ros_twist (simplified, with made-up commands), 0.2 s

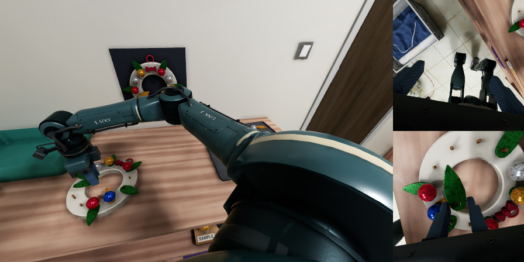R 545 -79 98, -1 0 -100, 92 -39 -1, 29. L 362 206 346, 0 0 -100, 0 -100 0, 110. Base. Head -50 35. Camera 86 -68 503, 53 -63 -57, -77 -64 0

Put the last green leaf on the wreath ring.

right_twist: {linear: {x: 0.090, y: 0.180, z: -0.005}, angular: {x: -0.01, y: -0.04, z: 0.66}}
right_gripper: {position: 0.026}
left_twist: {linear: {x: 0.000, y: 0.000, z: 0.000}, angular: {x: 0.00, y: 0.00, z: 0.00}}
left_gripper: {position: 0.110}
cmd_vel: {linear: {x: 0.000, y: 0.000}, angular: {z: 0.00}}
head: {pan: 0.00, tilt: 0.00}
